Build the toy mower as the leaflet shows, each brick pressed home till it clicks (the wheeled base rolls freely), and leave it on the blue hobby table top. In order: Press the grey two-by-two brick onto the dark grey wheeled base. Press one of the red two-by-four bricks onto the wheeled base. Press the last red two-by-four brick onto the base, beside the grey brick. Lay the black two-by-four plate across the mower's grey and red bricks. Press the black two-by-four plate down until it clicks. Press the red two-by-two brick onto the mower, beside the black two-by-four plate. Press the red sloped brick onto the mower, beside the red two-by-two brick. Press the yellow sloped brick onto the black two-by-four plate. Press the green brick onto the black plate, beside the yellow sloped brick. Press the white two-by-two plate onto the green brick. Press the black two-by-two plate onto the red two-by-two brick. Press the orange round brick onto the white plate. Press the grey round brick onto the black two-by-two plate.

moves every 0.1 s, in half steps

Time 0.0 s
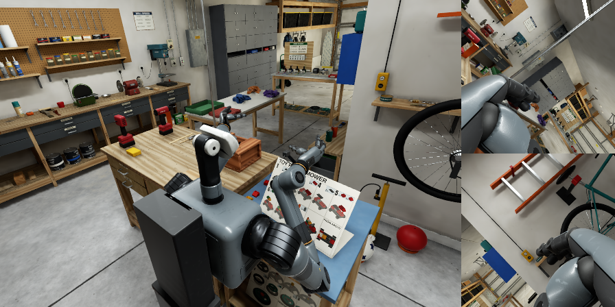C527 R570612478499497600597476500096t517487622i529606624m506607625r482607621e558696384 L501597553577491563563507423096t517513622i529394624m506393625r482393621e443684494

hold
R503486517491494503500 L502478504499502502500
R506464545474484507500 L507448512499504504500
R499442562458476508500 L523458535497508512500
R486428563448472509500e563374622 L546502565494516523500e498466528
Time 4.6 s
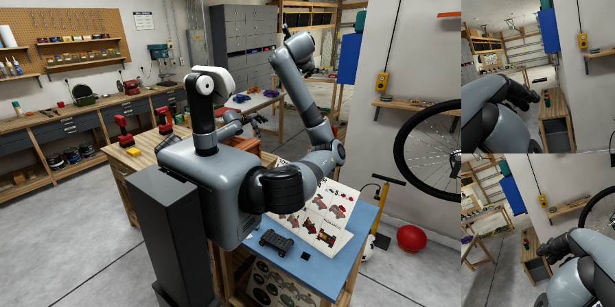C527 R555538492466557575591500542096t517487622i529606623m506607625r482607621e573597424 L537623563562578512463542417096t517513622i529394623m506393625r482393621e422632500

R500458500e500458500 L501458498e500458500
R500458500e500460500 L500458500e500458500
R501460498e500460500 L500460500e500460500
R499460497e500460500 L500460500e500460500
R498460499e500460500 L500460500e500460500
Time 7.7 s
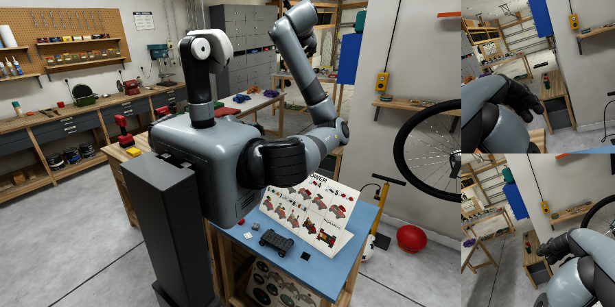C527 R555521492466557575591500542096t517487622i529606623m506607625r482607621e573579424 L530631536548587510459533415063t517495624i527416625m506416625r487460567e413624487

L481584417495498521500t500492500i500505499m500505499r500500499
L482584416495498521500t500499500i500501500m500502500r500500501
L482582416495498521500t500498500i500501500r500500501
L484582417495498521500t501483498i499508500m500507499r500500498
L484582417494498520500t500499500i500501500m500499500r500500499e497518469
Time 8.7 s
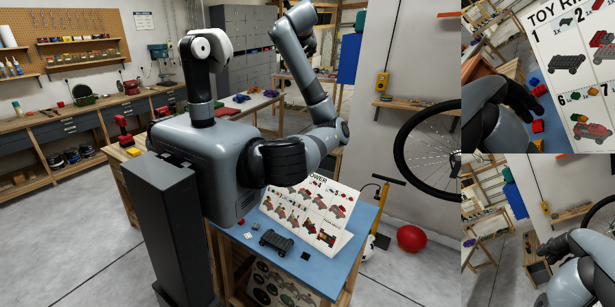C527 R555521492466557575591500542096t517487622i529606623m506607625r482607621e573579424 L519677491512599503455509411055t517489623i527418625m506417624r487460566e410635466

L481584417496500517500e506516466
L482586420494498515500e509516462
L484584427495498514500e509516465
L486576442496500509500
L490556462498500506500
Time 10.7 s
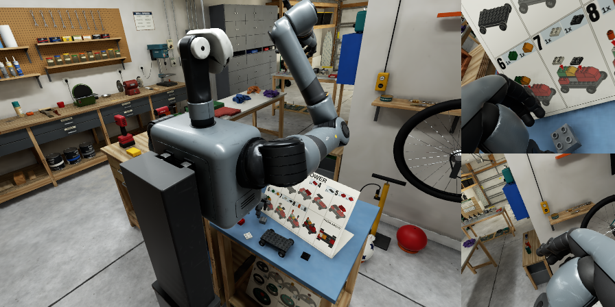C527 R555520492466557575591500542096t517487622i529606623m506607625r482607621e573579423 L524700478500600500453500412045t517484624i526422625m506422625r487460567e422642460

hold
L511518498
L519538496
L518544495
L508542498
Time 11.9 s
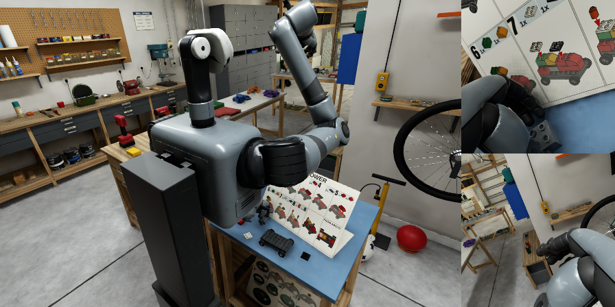C527 R555521492466557575591500542096t517487622i529606623m506607625r482607621e573579424 L527711478500600500453500412045t517484624i526422625m506422625r487460567e427643459

hold
Lt500494500i500505500m500505500
hold
Lt500494500i500505500m500505500
Lt500495500i500505500m500505500
Lt500495500i500505500m500505500
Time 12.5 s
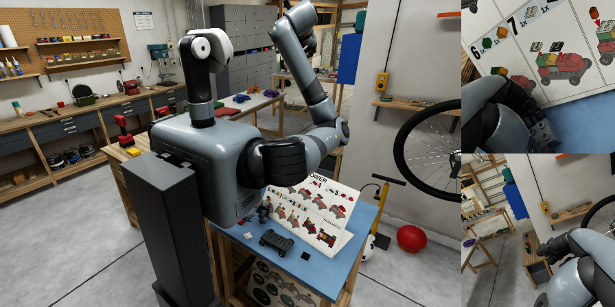C527 R555521492466557575591500542096t517487622i529606623m506607625r482607621e573579424 L527711478500600500453500412031t517477624i526429625m506429625r487460567e427643459

Lt500495500i500505500m500505500
Lt500498499i500501500m500501500
Lt500492497i500503499m500503498r500500499
Lt501485495i500506498m500506497r500500497
Lt501481495i499509498m500509497
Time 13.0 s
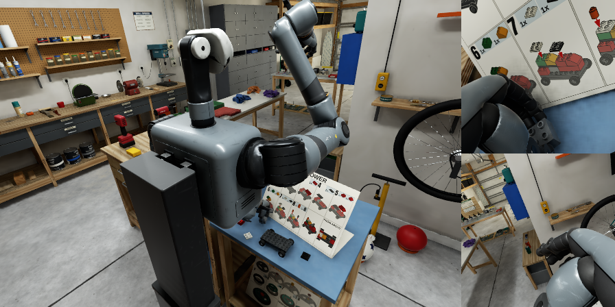C527 R555521492466557575591500542096t517487622i529606623m506607625r482607621e573579424 L527711478500600500453500412027t517474623i526431624m506431624r487460565e427643459

Lr500500497
Lt502483496r500500497
Lr500500497
Lr500500497
hold
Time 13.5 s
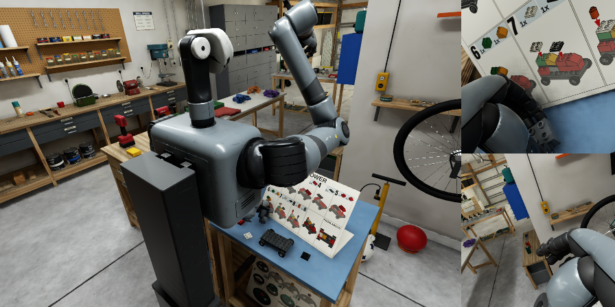C527 R555521492466557575591500542096t517487622i529606623m506607625r482607621e573579424 L527711478500600500453500412026t517474623i526431625m506431624r487460561e427643459

L501484496r500500497
L503454492500502500500
L510440471500506500500e494500501
L520444439501510498500r500499499e507504493
L529458414501516498500e517508482
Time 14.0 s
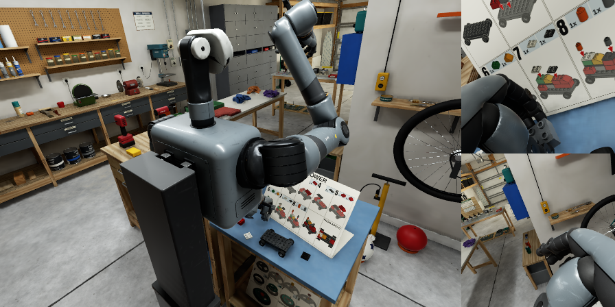C527 R555521492466557575591500542096t517487622i529606623m506607625r482607621e573579424 L530700469501600500449501414026t517474623i526431625m506431624r487459558e427643458

L533470401501520498500e523508477
L535476398501520498500r500499499e530508474
L534478400501518498500e533508472
L528496413500514500500e531508475
L520522439500510500500
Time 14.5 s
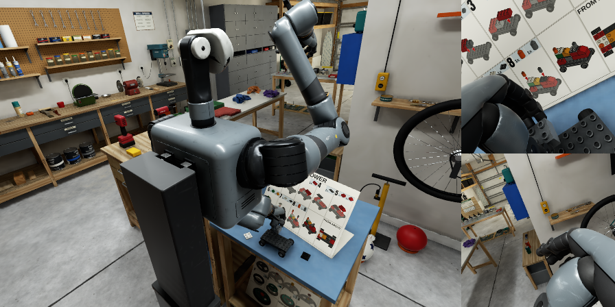C527 R555521491466557575591500542096t517487622i529606623m506607625r482607621e573579424 L538696444501600502436502423026t517474623i526431625m506431624r487458557e434646451

L512530465
L505518486498502499500
L499506497498502499500
hold
hold
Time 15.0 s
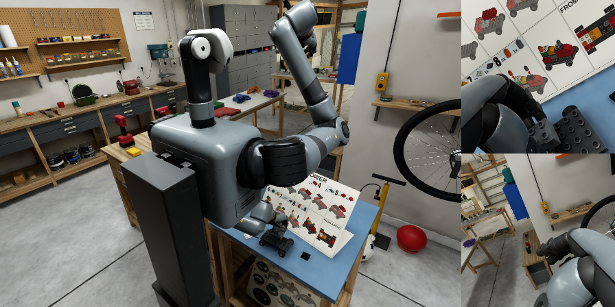C527 R555521492466557575591500542096t517487622i529606623m506607625r482607621e573579424 L539699441502600501434502425026t517474623i526431625m506431624r487458557e436646450

L500502493t503473491i499514496m500514495
L501506488t505463484i498520493m500519492
L500508486501502498500t505462484r500499500
L499508487t505462483i498521493m500520491
L498508492
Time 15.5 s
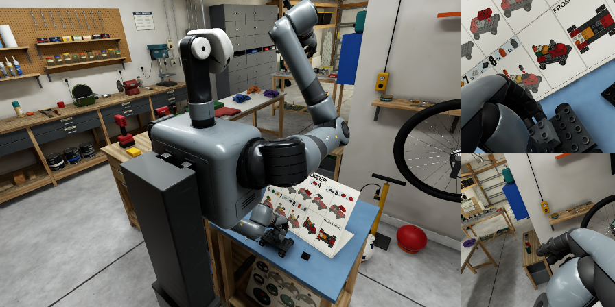C527 R555521492466557575591500542096t517487622i529606623m506607625r482607621e573579424 L539701438503600502434503425025t517473623i525431624m506432624r486457557e436646449

hold
L500502500
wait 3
L501500498
hold
L501504498
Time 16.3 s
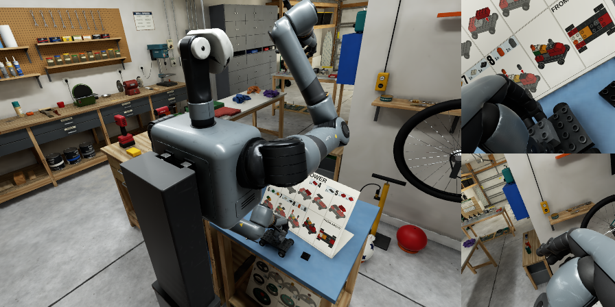C527 R555521492466557575591500542096t517487622i529606623m506607625r482607621e573579424 L540702438503600502434503425025t517473623i525431624m506432624r486457557e436646448

L500508500500498500500
L500512500
L500512500
L498514499
L497520501
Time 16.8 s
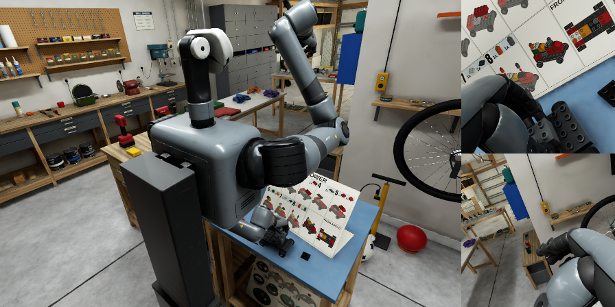C527 R555520491466557575591500542096t517487622i529606623m506607625r482607621e573579424 L540703437503600502434504425025t517473623i525431624m506432624r486457557e437646448

hold
hold
L496514502499500502500
hold
hold
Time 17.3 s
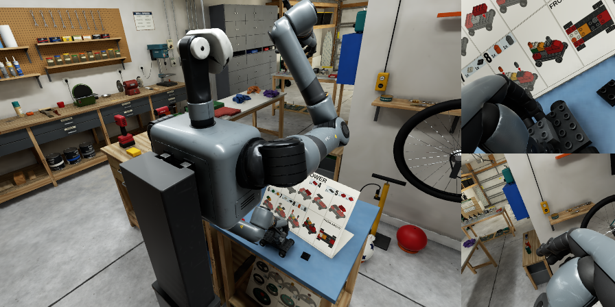C527 R555520491466557575591500542096t517487622i529606623m506607625r482607621e573579424 L540704437504600501434503425025t517473623i525431624m506432624r486457557e437646448

L497508501
L497502501
L497502501
hold
hold
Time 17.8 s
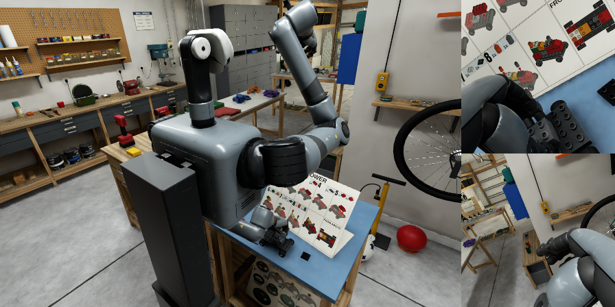C527 R555521492466557575591500542096t517487622i529606623m506607625r482607621e573579424 L540704438503600501434503425025t517473623i525431624m506432624r486457557e437646448

hold
Lt503480494i499511497m500510496
Lt500501500i500501500m500501500
Li500499500m500499500
Lt500501500i500499500m500499500
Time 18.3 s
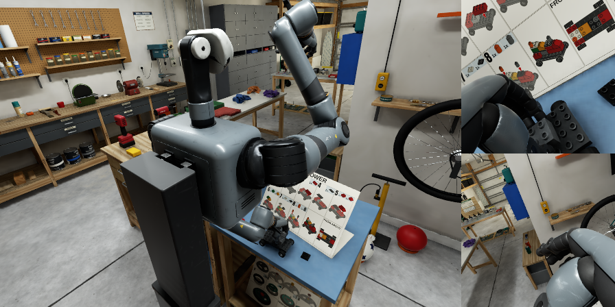C527 R555521492466557575591500542096t517487622i529606623m506607625r482607621e573579424 L540704438503600501434503425029t517475623i526430625m506430624r486457557e437646448

L498502499t500501500i500498500m500498500
Lt500502500i500498500m500498500
Lt500510500i501491500m500491500r500501504
Lr500501505
Lt500506500i500495500m500495500r500501505
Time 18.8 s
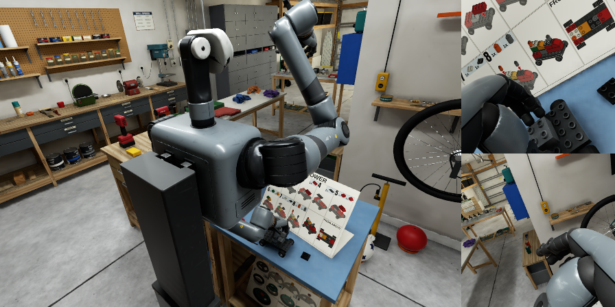C527 R555521492466557575591500542096t517487622i529606623m506607625r482607621e573579424 L540704438503600501434503425047t517484623i526421625m506421625r487458561e437646448

Li500501500m500501500r500501505
L497484512i500501500m500501500r500501504
L489458531i500501500r500501504
L479442556500498500500e469494532
L470440581499496502500e459488542
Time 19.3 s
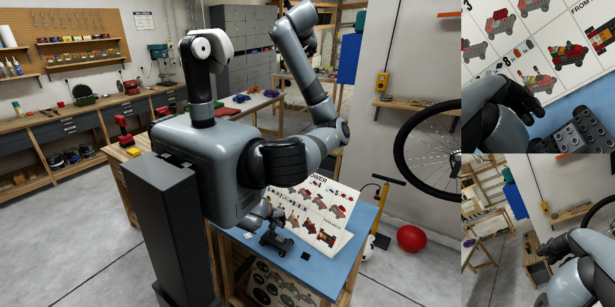C527 R555520491466557575591500542096t517487622i529606623m506607625r482607621e573579424 L536695446503600501435503424046t517485623i526422625m506422624r487460567e433646451

L461446597497496501500e451484547
L455454602497496501500e445480545
L452458603499496502500e447476544
L452458603499494502500e448472542
L449460601499494502500e447470539
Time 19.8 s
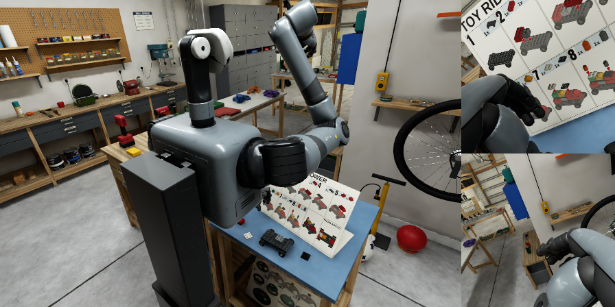C527 R555520492466557575591500542096t517487622i529606623m506607625r482607621e573579424 L524683473502600499438501422046t517485623i526422625m506422624r487460567e419640463

L446462598499494502500e445466538
L443464599499494502500
L441462598
L436462594500496500500
L433462592499494502500e440444527
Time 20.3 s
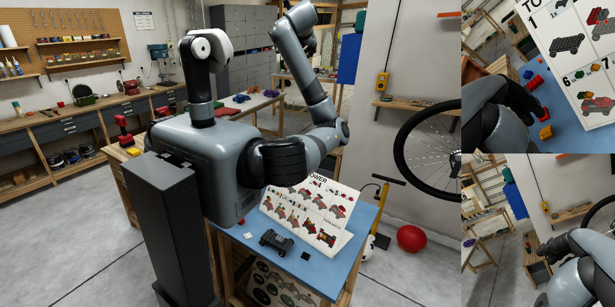C527 R555521492466557575591500542096t517487622i529606623m506607625r482607621e573579424 L508672499502600498441499419046t517485623i526422625m506422624r487460567e403629472

L431460588
L427458586499496502500
L422460583
L420460579500498500500
L415460576500498500500
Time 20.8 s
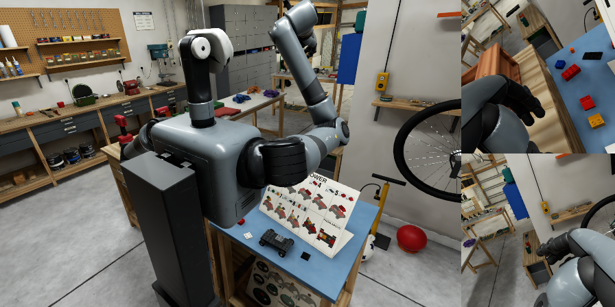C527 R555521492466557575591500542096t517487622i529606623m506607625r482607621e573579424 L488662522501600496443498418046t517485623i526422625m506422624r487460567e387611476

L413460572
L413460569
L409460567
L405460562
L401460557502502501500
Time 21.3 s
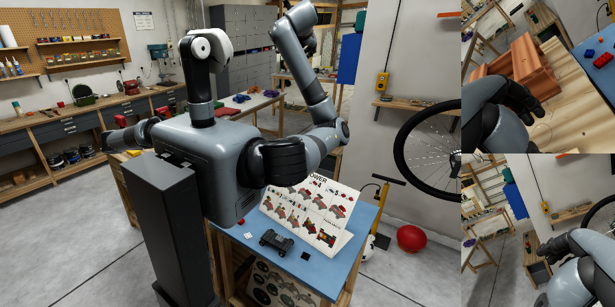C527 R555521492466557575591500542096t517487622i529606623m506607625r482607621e573579424 L463651539502600496443498418046t517485623i526422625m506422624r487460567e375593470

L398462554
L396464550503502499500
L395466545501504498500
L393466541502504501500e486496464
L391468537502504501500e492516466
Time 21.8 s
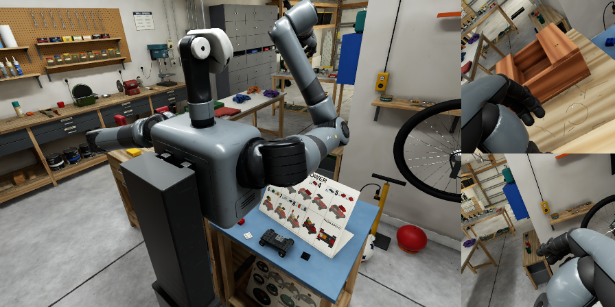C527 R555521492466557575591500542096t517487622i529606623m506607625r482607621e573579424 L435642552502600498441500419046t517485623i526422625m506422624r487460567e369587460

L388472530502504501500
L387474525502506501500
L385476521503506499500
L384476518503506499500
L383478515
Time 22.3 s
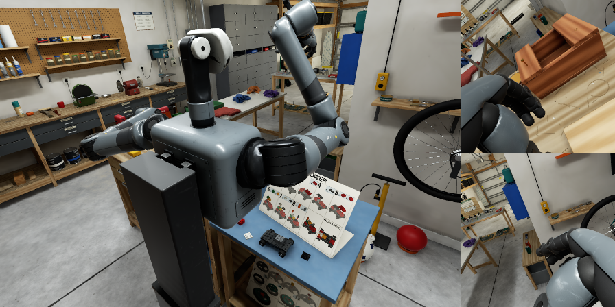C527 R555520492466557575591500542096t517487622i529606623m506607625r482607621e573579424 L404635558503600500437502423046t517485623i526422625m506422624r487460567e368590453

L383480513500504500500
L382482510502504501500
L392484507502504501500
L406488504502504501500e502492516
L436492502e501490513
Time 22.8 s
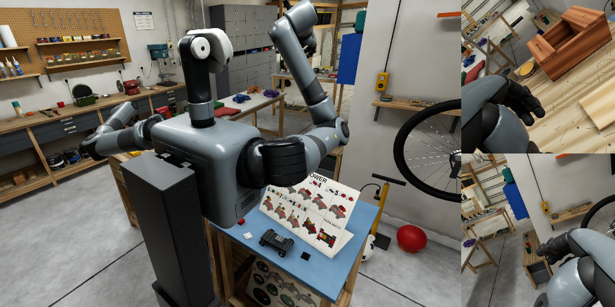C527 R555520492466557575591500542096t517487622i529606623m506607625r482607621e573579424 L376631560503600502434503425046t517485623i526422625m506422624r487460567e369590455

L471498500
hold
hold
L501498498
B496500495
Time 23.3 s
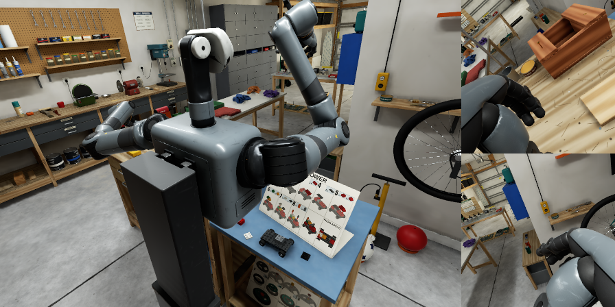C527 R555521492466557575591500542096t517487622i529606623m506607625r482607621e573579423 L374631560503600502434503425046t517485623i526422625m506422624r487460567e369589456

B483500481
R499498494 L500500500 B467501462
B455502447
L496492485 B451503443
B455502450
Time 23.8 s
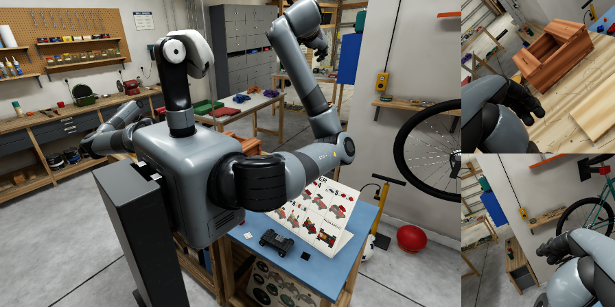C527 R556520462478557579596500527096t517487622i529606623m506607625r482607621e564579397 L388631559503600501423503436046t517485623i526422625m506422624r487460567e366589457

B468501465
B485500485
R510510528497500501500 L505510518 B497500495
R515510524 B502500494
B502500485
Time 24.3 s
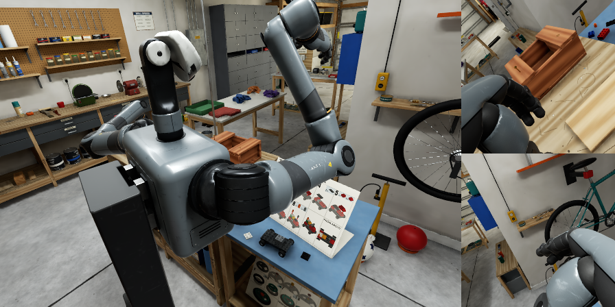C527 R556521455482558580598500521096t517487622i529606623m506607625r482607621e558579384 L394632561503600501420503441046t517485623i526422625m506422624r487460567e366589458

B502500476
L498492489 B501500469
R496496488 B501500464
L503500502 B501500458
L506504506 B502500452
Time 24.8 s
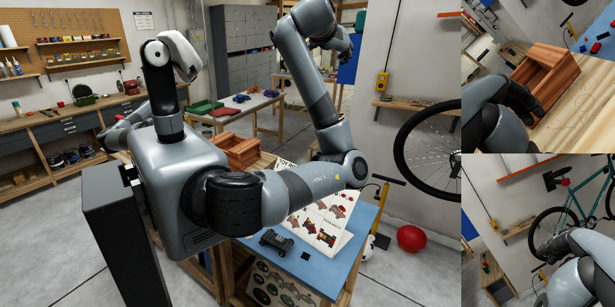C527 R565520439493557582600500509096t517487622i529606623m506607625r482607621e559579371 L418631565503600501413503451046t517485623i526422625m506422624r487460567e377589468

B502500447
R504500498 L503498499500502500500 B502500442
R501498491 B502500437
L499496494500500500500 B503500432
B503500428
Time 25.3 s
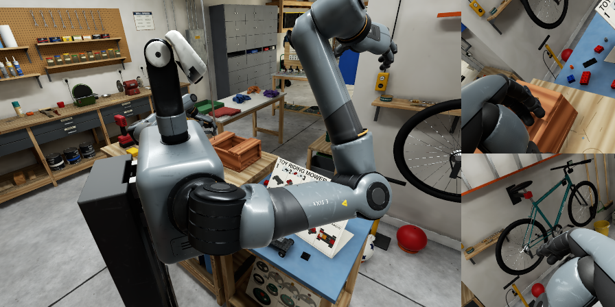C527 R579520411512557581599500486096t517487622i529606623m506607625r482607621e558579348 L465631568503600500404503473046t517485623i526422625m506422624r487460567e401589482

R502502501 L503502499 B503500424
B503500421
R501500498 B503500418
B503500416
L499496497 B503500414
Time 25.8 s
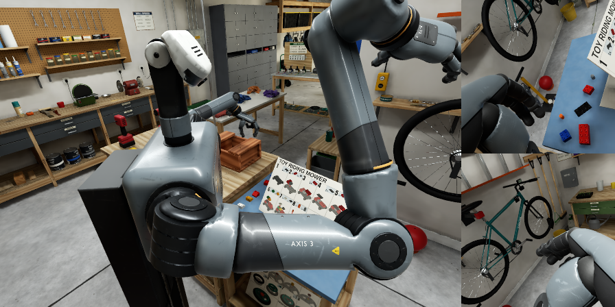C527 R587521372535557574590500457096t517487622i529606623m506607625r482607621e547579318 L524631555503600499400503503046t517485623i526422625m506422624r487460567e436589492

B503500413
R498500499 B504500413
B504500413
B503500413
B503500414
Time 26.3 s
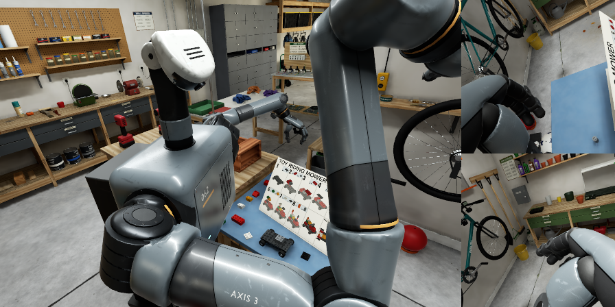C527 R581521330557557559572500431096t517487622i529606623m506607625r482607621e527579291 L579631524502600498406503534046t517485623i526422625m506422624r487460567e476589491

B503500415
B503500418
B503500420
B504500424
B503500427
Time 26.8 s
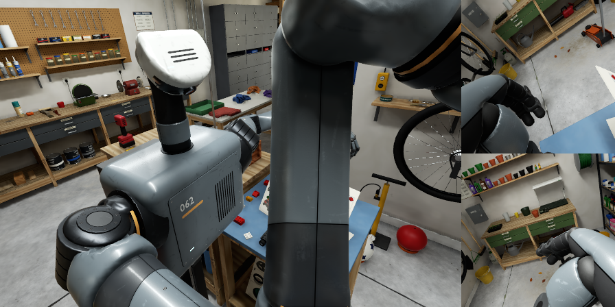C527 R564521294571557540549500413096t517487622i529606623m506607625r482607621e501579272 L619631480501600497420503560046t517485623i526422625m506422624r487460567e512589479

L499500502 B503500432
B503500436
B503500441
R499498502 B502500446
L499500502 B502500452
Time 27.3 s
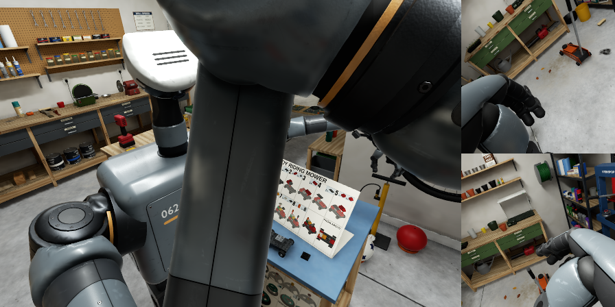C527 R545521271579557523528500404096t517487622i529606623m506607625r482607621e477579264 L640631440501600497435503576046t517485623i526422625m506422624r487460567e536589462

R501500503 B501500459
B501500465
R501500503 L498500503 B501500471
B501500477
B501500484
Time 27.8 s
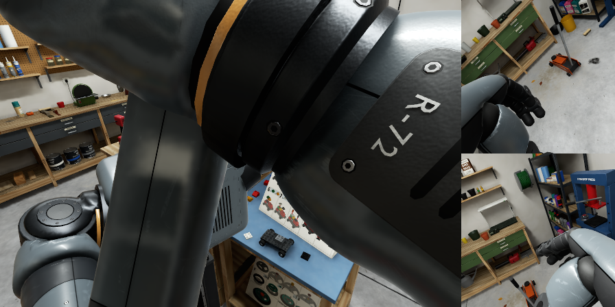C527 R534521261581557514517500401096t517487622i529606623m506607625r482607621e464579262 L646631419501600497444503583046t517485623i526422625m506422624r487460567e547589451

R502500501 L501500503 B501500490
B499500497
B493500502
B484500507
R494496508 B474500512
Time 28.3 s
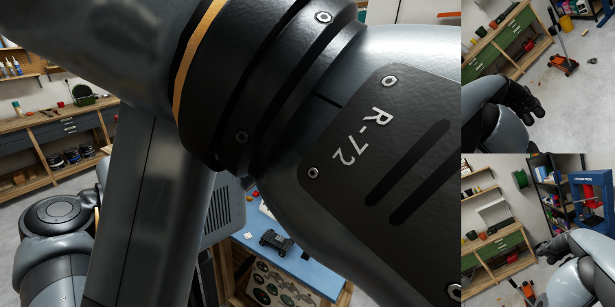C527 R532521263581557514517501401096t517487622i529606623m506607625r482607621e461579264 L645631421500600497445502583046t517485623i526422625m506422624r487460567e546589452

B465499517
B456499521
L493498510 B448499522
B441499523
R498498503 B437498525
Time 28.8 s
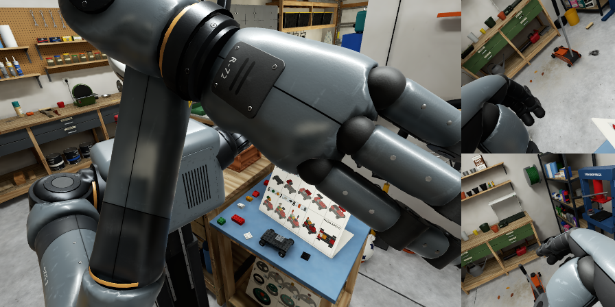C527 R524521292579557520524500403096t517487622i529606623m506607625r482607621e455579285 L625631458501600497439503579046t517485623i526422625m506422624r487460567e526589479

B433498527
B431498526
L499498502 B430498525
B432498526
B434498525
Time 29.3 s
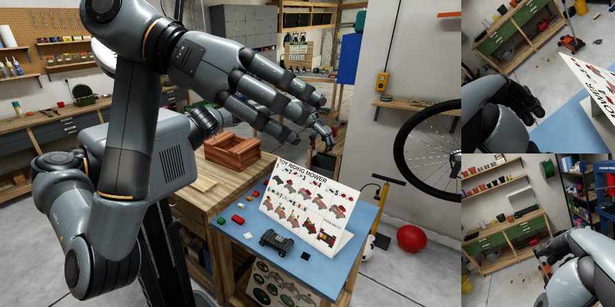C527 R510520331577557528534500406096t517487622i529606623m506607625r482607621e443578315 L594631505501600497431503572046t517485623i526422625m506422624r487460567e494589515

B438499523
B444499521
B451499519
R503502492 B458499517
L504502493 B466499512
